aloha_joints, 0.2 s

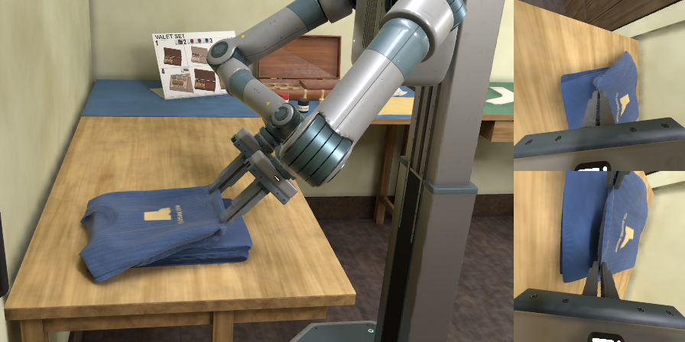R joints 59 14 -118 119 5 -97 25, 480 3 86, 70 6 -71, 71 5 70, 7. L joints 53 38 -115 130 -7 -95 23, 468 176 88, 71 5 -70, 70 6 71, 4. Torso joints 877. Base. Camera 604 1425 710, -15 -92 -37, -99 14 5
[0.928, 0.658, -2.003, 2.266, -0.114, -1.659, 0.394, 0.03, 1.027, 0.239, -2.051, 2.071, 0.082, -1.696, 0.433, 0.05, 0.877, 0.000, 0.000, 0.000]

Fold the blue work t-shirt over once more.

[0.869, 0.644, -2.028, 2.256, -0.179, -1.685, 0.415, 0.00, 0.976, 0.230, -2.084, 2.071, 0.029, -1.725, 0.454, 0.04, 0.877, 0.000, 0.000, 0.000]
